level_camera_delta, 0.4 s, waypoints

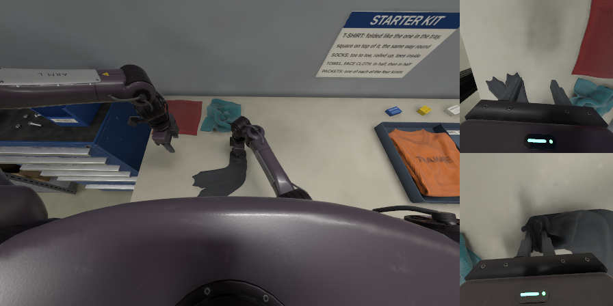R 46 720 371, 0 100 -5, -6 -5 -100, 20. L -233 548 323, 0 100 0, 5 0 100, 60. Base. Head 0 63. Camera 736, 0 89 45, 100 0 0

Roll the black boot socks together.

R500503492499500500481 L500500500 B500500500 E500500
